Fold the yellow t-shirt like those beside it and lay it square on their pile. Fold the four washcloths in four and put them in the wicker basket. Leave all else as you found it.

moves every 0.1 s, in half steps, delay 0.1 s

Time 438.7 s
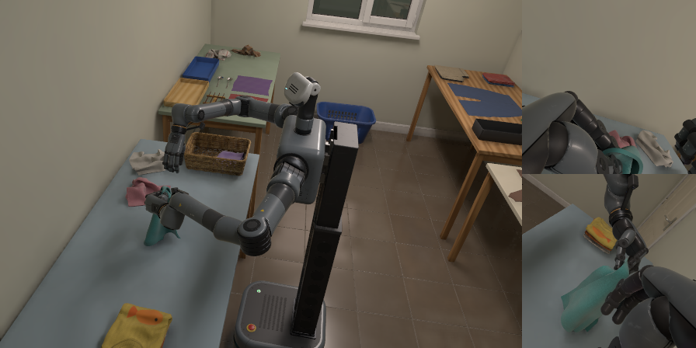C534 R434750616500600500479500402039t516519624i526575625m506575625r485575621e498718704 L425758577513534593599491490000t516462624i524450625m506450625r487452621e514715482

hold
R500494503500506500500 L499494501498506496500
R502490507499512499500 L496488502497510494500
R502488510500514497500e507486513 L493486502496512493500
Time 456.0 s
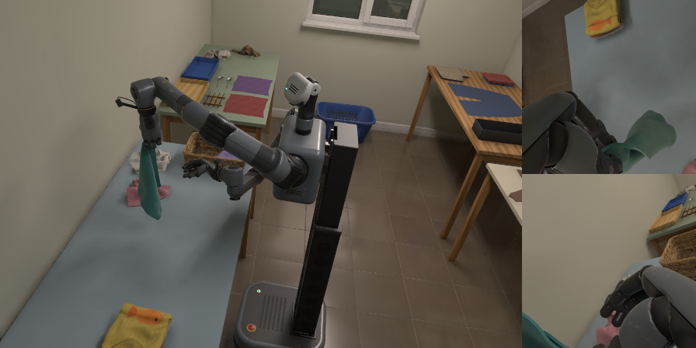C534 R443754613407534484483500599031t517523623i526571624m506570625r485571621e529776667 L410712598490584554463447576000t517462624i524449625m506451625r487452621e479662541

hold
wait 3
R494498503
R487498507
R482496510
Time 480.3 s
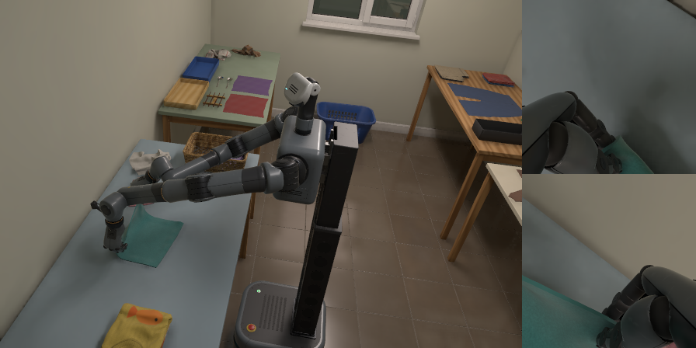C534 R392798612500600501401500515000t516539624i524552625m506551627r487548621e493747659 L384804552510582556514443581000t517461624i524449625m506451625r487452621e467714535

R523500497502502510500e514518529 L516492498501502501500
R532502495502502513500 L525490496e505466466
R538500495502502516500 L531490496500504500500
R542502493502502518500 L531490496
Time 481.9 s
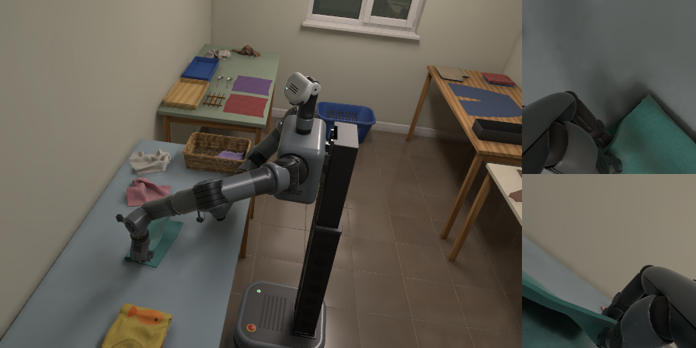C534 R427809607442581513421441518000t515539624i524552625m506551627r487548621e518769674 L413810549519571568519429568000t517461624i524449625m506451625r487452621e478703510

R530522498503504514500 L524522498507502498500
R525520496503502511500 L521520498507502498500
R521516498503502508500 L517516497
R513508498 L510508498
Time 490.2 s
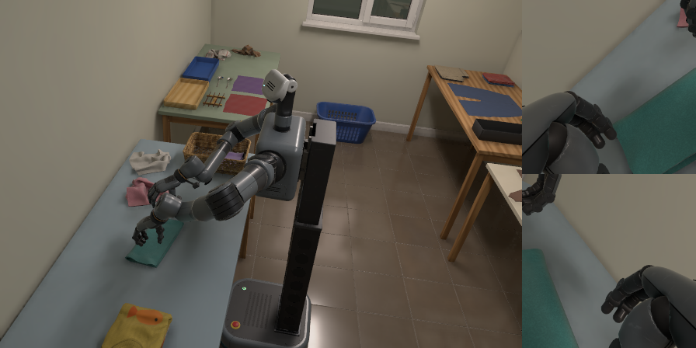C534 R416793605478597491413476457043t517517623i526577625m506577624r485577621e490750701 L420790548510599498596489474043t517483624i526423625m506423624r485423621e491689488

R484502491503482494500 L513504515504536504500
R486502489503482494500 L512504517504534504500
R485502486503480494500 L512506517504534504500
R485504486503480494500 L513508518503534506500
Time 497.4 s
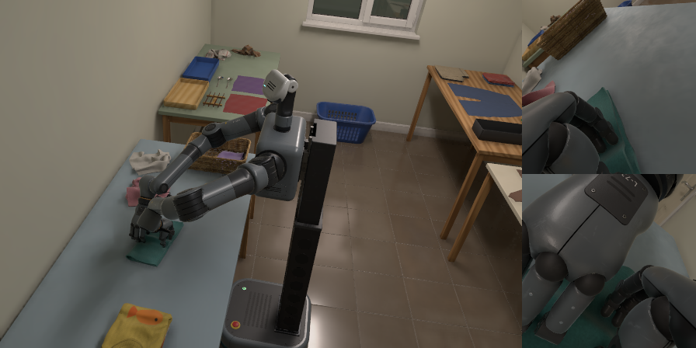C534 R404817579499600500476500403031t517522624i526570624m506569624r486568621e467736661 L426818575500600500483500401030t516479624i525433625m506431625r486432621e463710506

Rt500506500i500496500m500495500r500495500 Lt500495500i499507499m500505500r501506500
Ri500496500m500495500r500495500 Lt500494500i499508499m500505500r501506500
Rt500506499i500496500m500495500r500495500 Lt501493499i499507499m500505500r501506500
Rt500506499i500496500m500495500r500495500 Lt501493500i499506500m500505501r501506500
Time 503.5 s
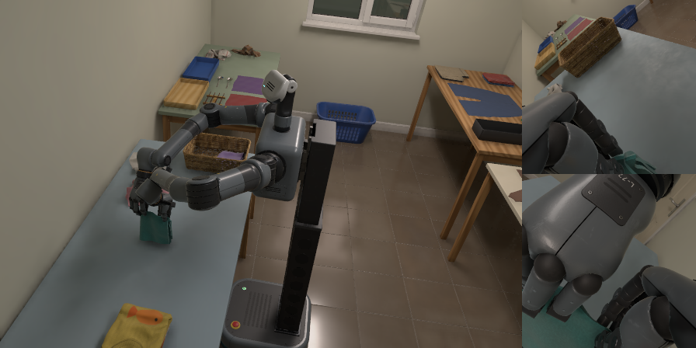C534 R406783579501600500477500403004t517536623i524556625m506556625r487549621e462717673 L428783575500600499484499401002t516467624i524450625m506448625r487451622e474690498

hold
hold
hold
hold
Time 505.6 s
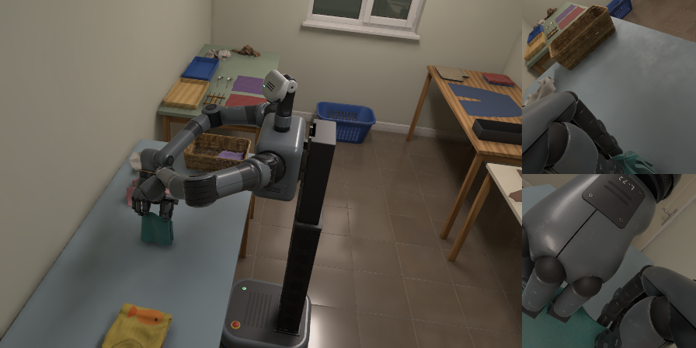C534 R408786581498599489479489403004t517536623i524556625m506556625r487549621e466723682 L429786577498599488485488402001t516467624i524450625m506448625r487451621e469689502

R511524527476498505500i498481492 L513526527476498505500
R512528531473498505500 L515528531476500505500
R514530535473498505500 L517532535473500505500
R517532538473498505500m500489495 L517534538473498505500
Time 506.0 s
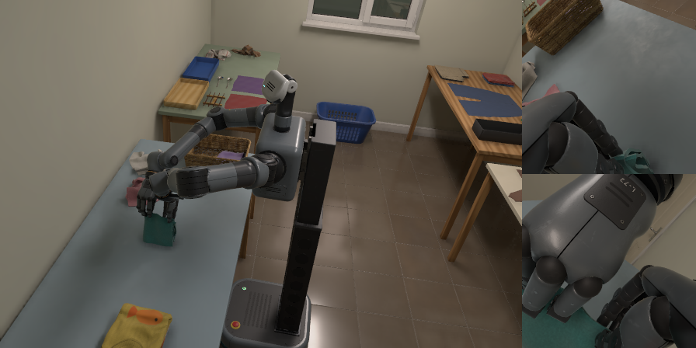C534 R410791586495596471481471406004t517537623i524557626m506556625r487549621e472733691 L432792582496596471486471405001t516467624i524450625m506449625r487451621e461688511

R514536541472498504500t503528487i498480491 L515534539472498506500
R514538541472498504500 L515536542472500506500e453508582
R512538542472498504500r500499500 L515536542473500505500e457512586
R512536542473498505500 L514536543475498506500
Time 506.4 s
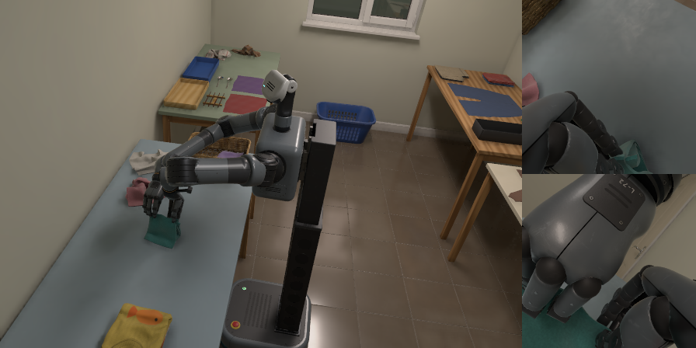C534 R413798594492588453483452414003t517537623i524557626m506557625r487549621e484747696 L435799590493588452488452413001t515467624i524451625m506449625r487452621e451690528

R512536542476500505500 L512536542476498505500
R511534541477500503500 L512536539477500503500
R509532537477498503500 L512534536480500503500
R507532534480498503500m500488494 L511532535483498503500
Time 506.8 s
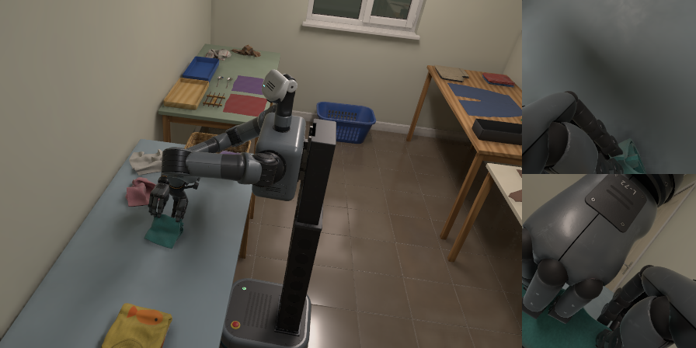C534 R415805602490578438485438423003t517538623i524557626m506557626r487548621e494758695 L437806598491577437491437423001t515467624i524451625m506449625r487452621e446696545

R507528531483498503500 L509530534484498502500
R506526528484498502500 L509526531486500503500
R504522525487500502500 L508522527489500503500
R502518521490500502500 L506518522490500502500
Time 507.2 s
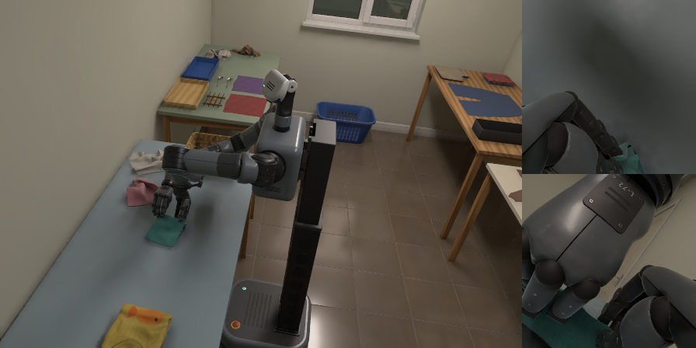C534 R417811608490570429487428431003t517538622i524558626m506557626r487548621e497763691 L438812604490569429493428431001t515467624i524451625m506449625r487452621e445702557

Rt504527488 L505512513
R500504503
Re494494503
R500498500
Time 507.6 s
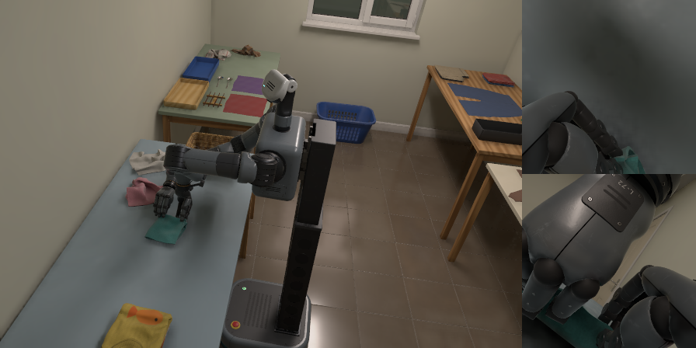C534 R417813610489567427487426434003t517538622i524558626m506557626r487548621e497764691 L439814607490567426493426433001t515467624i524451625m506449625r487452621e445704560

L501500501
R500500503
R502500507497500500500 L502500507499500501500
R502500513 L503500511
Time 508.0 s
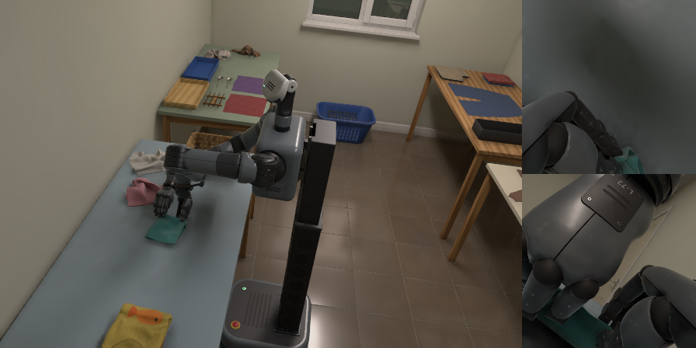C534 R417812610489567427487426434003t517539622i524558626m506557626r487548621e497763691 L439814607490567427493426433001t515467624i524451625m506449625r487452621e445704560

R503502517 L505500518
R506502522497500500500 L505502524497500500500e504502528
R506502525 L505502527
R505502527497500500500 L506500528497500500500
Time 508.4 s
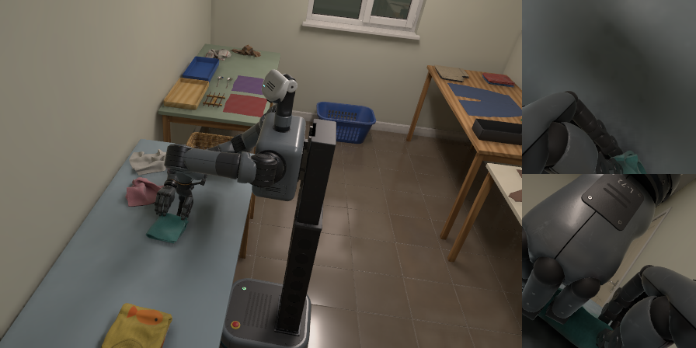C534 R418813614489566426487425435003t517539622i524558626m506558626r487548621e499764693 L440814611489566425494425434001t515467624i524451625m506449625r487452621e446705565

R505502524497500500500 L505500527
R506502522497500500500 L503502523499500501500
R505500518 L503500520499500501500
R505500515497498500500 L505500515
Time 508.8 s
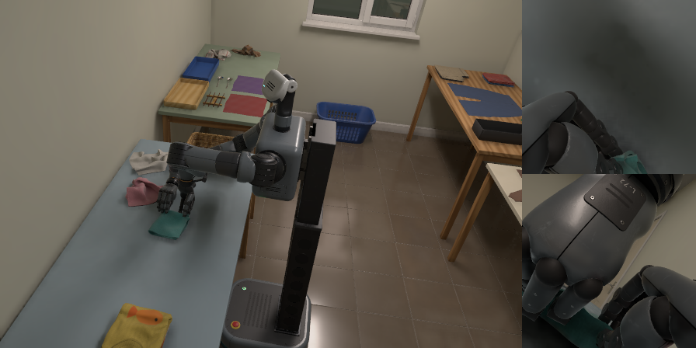C534 R419813620489565425487424437003t517539622i524558626m506558626r487548621e501764694 L440814616489565425494424436001t515467624i524451625m506449625r487452621e447707570

R503500508 L503500508499500501500
hold
hold
hold
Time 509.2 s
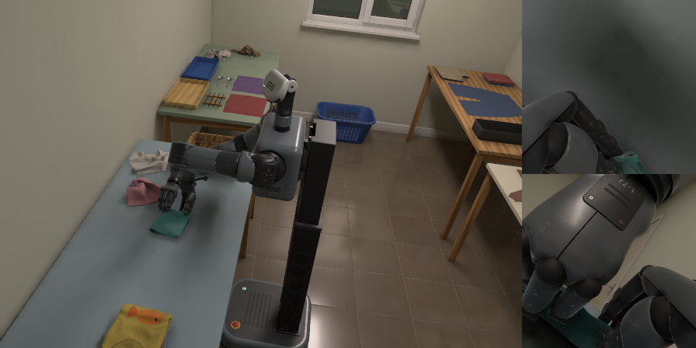C534 R419813621489564424488423437003t517539622i524558626m506558626r487548621e501764694 L441814618489564424494423436001t515467624i524451625m506449625r487452621e447707571

R500500500 L500500500
Rt503523490i498481492m500489494r500502500 Lt505469488i499516493m500508496r500498500
R500498500t501509496i499493496m500498497r499510501 L500498500t503485494i500501498m500497498r499492500
R500496500t500492500i501507499m500508498r499514500 L500496500t502503499i501486500m500489500r498480502
R500496503t500486501i501511499m500510498r499515500 L501496501t501509500i502482500m500487500r499486500
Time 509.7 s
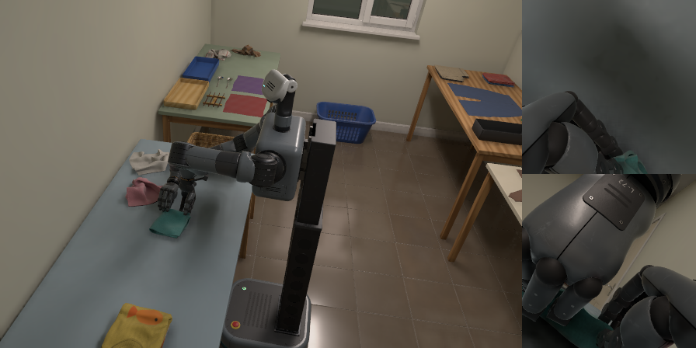C534 R419813621489564424488423437005t517538622i525559625m506560626r487554622e501764694 L441814618489564424494423436003t515466624i524448625m506445625r487447621e447707571

R502496504t500485501i501511499m500510499r499509499 L503496506t501511500i502483499m500486500
R502494507t500490501i501506500m500505500r499508500 L504494507i501490500r499494499
R502494510t500497500i500501500 L503494508t500502500i500497500m500496500
R503494511 L505496513i500501500
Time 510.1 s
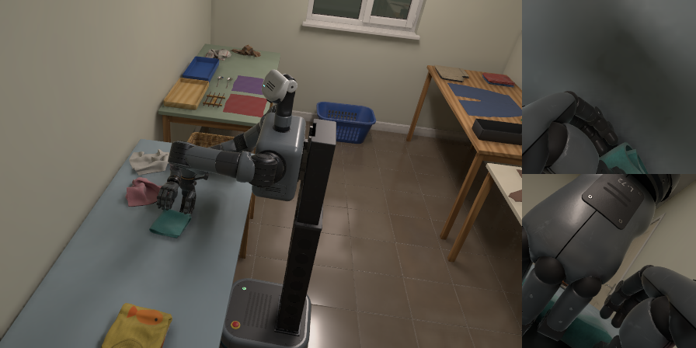C534 R419812622489564424488423437030t517523623i526570624m506570624r486567621e501764695 L441813619489564424495423436030t517476623i526430624m506430625r486433621e447707572

R503494517t500501500 L506494517
R503494523 L506494522i500501500
R504492525e505490518 L505492524
R504488525 L506488525
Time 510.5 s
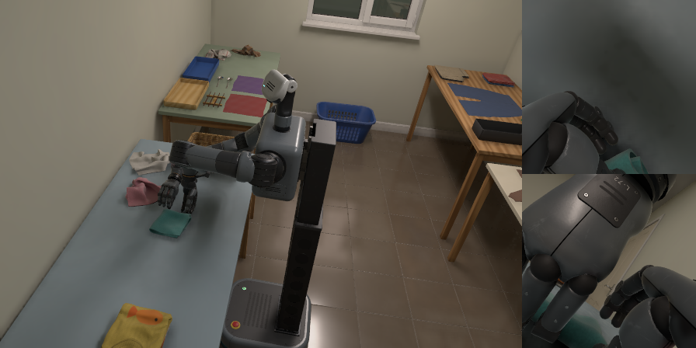C534 R420811626489564424487423437029t517524623i526569624m506570624r485569621e503763698 L442812623489564424495423436028t517476624i526431624m506431625r485431621e448707575

R504484525 L506482525
R505478521500500500500 L505476524
R505470518 L505470518
R503464514e507496513 L505466513e503478506
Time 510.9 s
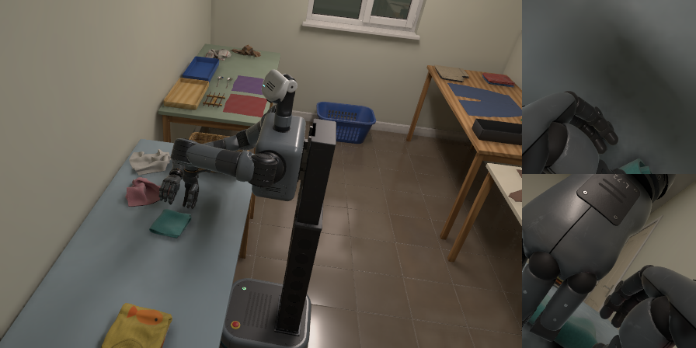C534 R421807632489564424487423437029t517524623i526569624m506570624r485569621e505761703 L443807628488564424495423436028t517476624i526431624m506431625r485431621e449706577

R502470507e506488517 L504472507
L500484503
R500498500
hold
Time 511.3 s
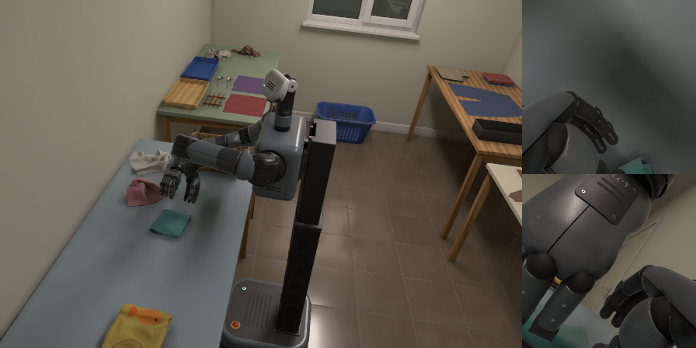C534 R421802633489564424487423437029t517524623i526569624m506570624r485569621e506759705 L444803630488564424495423436028t517476624i526431624m506431625r485431621e449703577

hold
R497492503503500500500t500494500i501507500m500506500r499507500 L504484498506500497500t500505500i501494500m500495500r500495500
R497484506 L507466496511500497500t500506500r499494500
R496478507506500500500 L504454490516498498500
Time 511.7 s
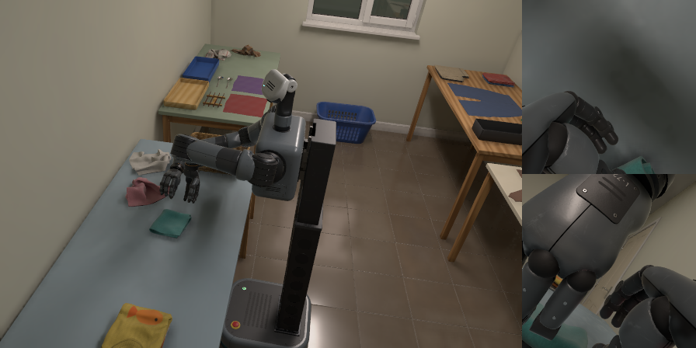C534 R421801634489565424487424437035t517521623i526573625m506573624r485573621e506758706 L444800630489566426494425434033t517478624i526428625m506428625r485428621e448700574

R496478504507500498500 L504450487520498497500t500502500m500498500
R496474504507500498500 L502444483523500497500e492458432
R495476506507500498500 L501446479524500495500e498454426
R496476504508500500500 L499450475527500495500e502462419
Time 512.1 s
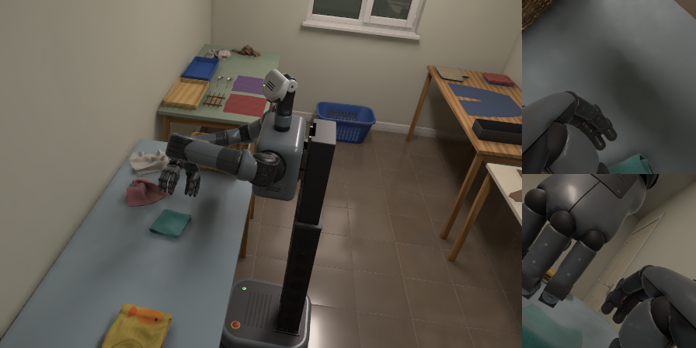C534 R420796635490568428487427433041t517518623i526576624m506575624r485576621e505755709 L445790627491577437492436423040t517481624i526425624m506425625r485425621e446691560

R497476503508500500500 L496456469527498495500e505478408
R499478499513500498500 L493466461530498495500e510488399
R500482494518500498500 L489476451531500493500
R501482490521500498500 L484482435532500495500
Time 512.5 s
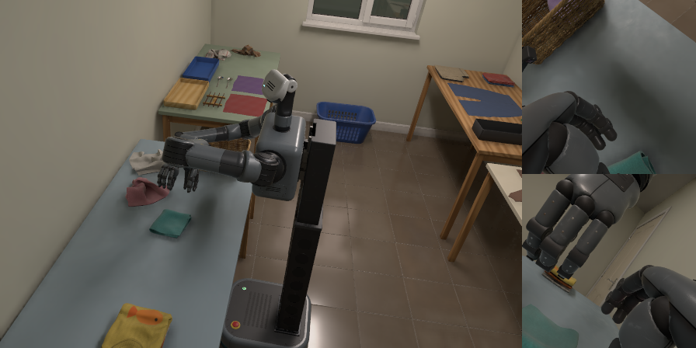C534 R419792636490574434486433427041t517518623i526576624m506575624r485576621e505750713 L445782621494589455491455411040t517481624i526425624m506425625r485425621e449688538

R502482486523502497500 L478482421532498495500
R504484482524500495500 L473486409532498495500
R504484479523500497500 L469488405534500493500e573504382
R504488476523500497500e478458512 L466492405534500493500e576506399
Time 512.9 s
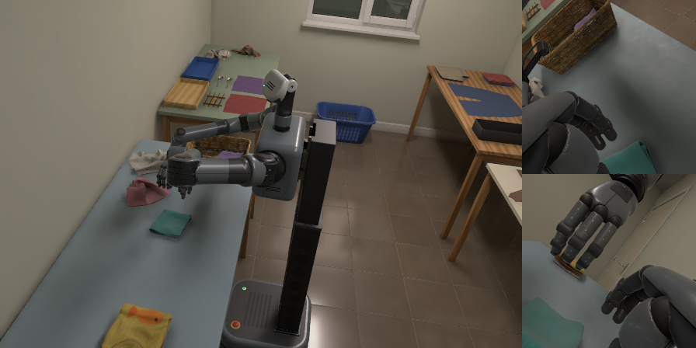C534 R420789633493585447484447417041t517518623i526576624m506576624r485576621e502743717 L440778604497598479490479403040t517481624i526425624m506425625r485425621e461689510

R505492477524500498500 L464496410534500493500e573512417
R505496474524500498500 L462502420534500493500
R506500470524502495500 L463510429532500495500
R506504467524502495500 L460522435532500495500
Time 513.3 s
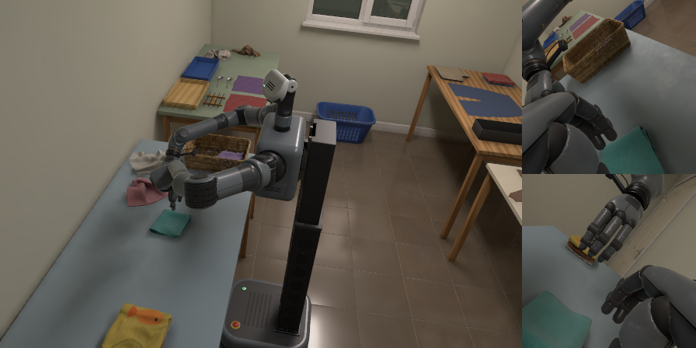C534 R421788627494593463483462409041t517518623i526576624m506576624r485576621e496735717 L433778586501600505490505401040t517481624i526425624m506425625r485425621e475693496

R509510464525502496500 L456534439532500498500
R512516459524502498500 L452544446532500498500
R513516457521502498500 L451550450531500496500
R513518457520502497500e484498488 L454554456528500496500e490580505
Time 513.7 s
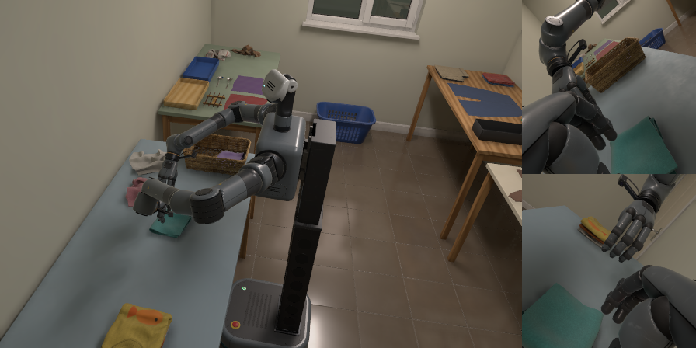C534 R423790620497598480481480404041t517518623i526576624m506576624r485576621e489731714 L423786574503596528490528405040t517481624i526425624m506425625r485425621e476704494

R512520459520502497500e467494471 L455556460524500498500e493592507
R512520459517502497500 L457556464523500499500e493594516
R510518463516502498500 L458552469521500498500e489586526
R510518469513502498500 L465548473518498498500e492578529
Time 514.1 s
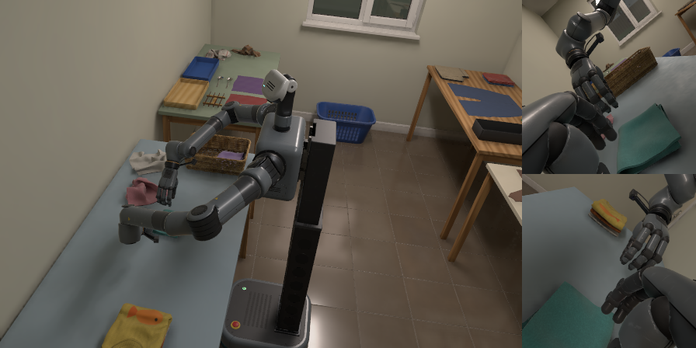C534 R426795611499600493479493402041t517518623i526576624m506576624r485576621e483731707 L414797566505589545490546412040t517481624i526425624m506425625r485425621e474723497

R508516474510500498500 L473540480514498500500e492564529
R505510486506500500500 L486522489e498540517
L494506497e500514506
R503498500500500500500 Le500502500
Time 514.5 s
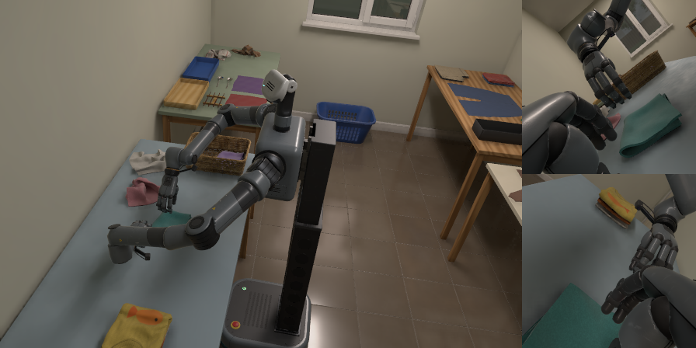C534 R427797607500600500478500402041t517518623i526576624m506576624r485576621e480732704 L409804562506585553491553416040t517481624i526425624m506425625r485425621e474733501

L501500501500500500500
hold
hold
R501500499500506500500
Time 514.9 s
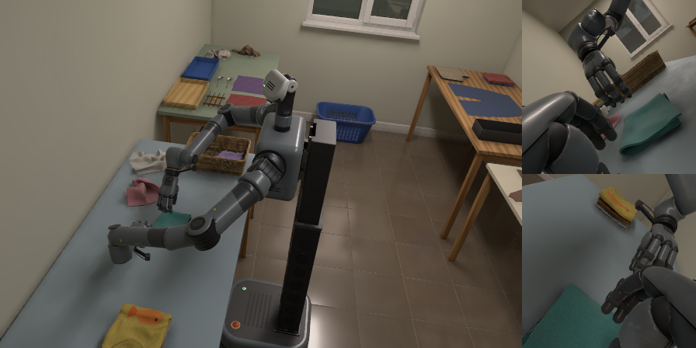C534 R428797607500600500479500402041t517518623i526576624m506576624r485576621e480732704 L409804563506585553491553416040t517481624i526425624m506425625r485425621e474733501

R504500498500512500500
R507500498500518500500
R508500497500520500500
R508502494500522500500
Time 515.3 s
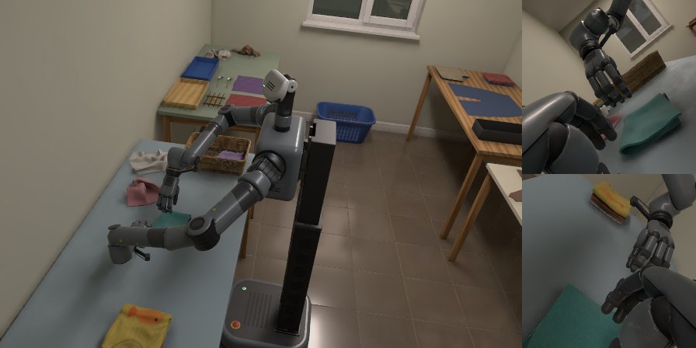C534 R429797607500600500469500405041t517518623i526576624m506576624r485576621e482734705 L409804563506585553491553416040t517481624i526425624m506425625r485425621e474733501

R507504496501526501500
R508504494501528501500
R510504495500528500500
R511504494500530500500
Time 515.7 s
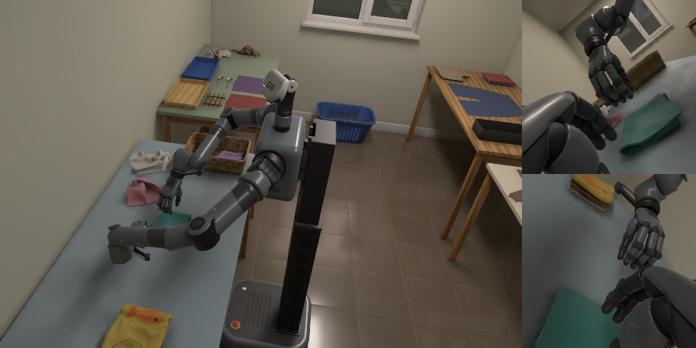C534 R430798605500600500451500413041t517518623i526576624m506576624r485576621e485739705 L409804563506585553491553416040t517481624i526425624m506425625r485425621e474733501

R510506493501532501500
R508506491500534503500
R508506494499534501500
R507506496500536500500
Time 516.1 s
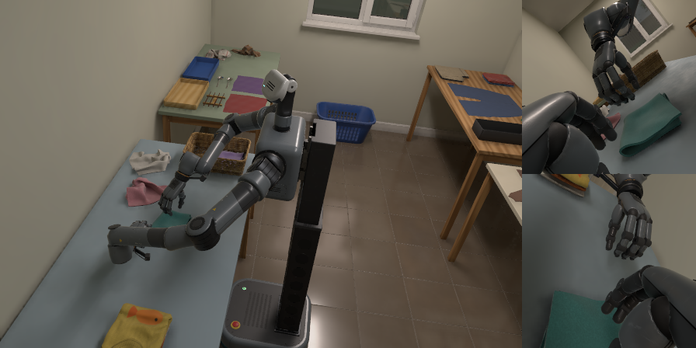C534 R432799604500600500432500427041t517518623i526576624m506576624r485576621e489747703 L409804563506585553491553416040t517481624i526425624m506425625r485425621e474733501

R504508496501536501500
R504508493501536501500
R504510496500536500500
R501510496500536500500
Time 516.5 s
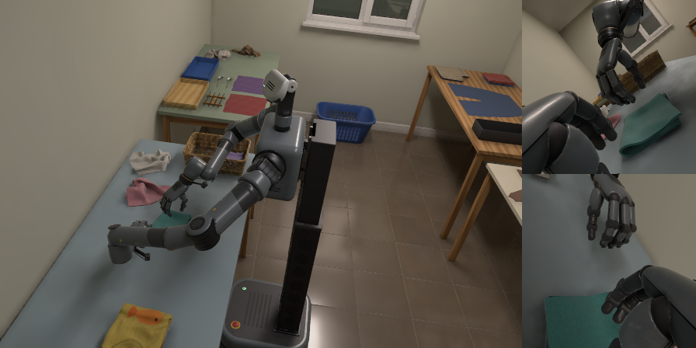C534 R433800603500600500414500448041t517518623i526576624m506576624r485576621e492754699 L409804563506585553491553416040t517481624i526425624m506425625r485425621e474733501

R501510496501536501500
R501510496501536501500
R500512497500536500500e501520470
R498514496500534500500
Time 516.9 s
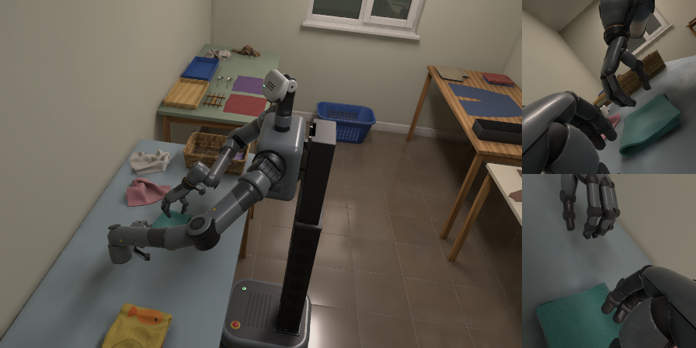C534 R433803602500600500404500473041t517518623i526576624m506576624r485576621e493760692 L409804563506585553491553416040t517481624i526425624m506425625r485425621e474733501

R498514496501532501500
R501514496501530501500
R500514497500530500500
R500514497500528500500
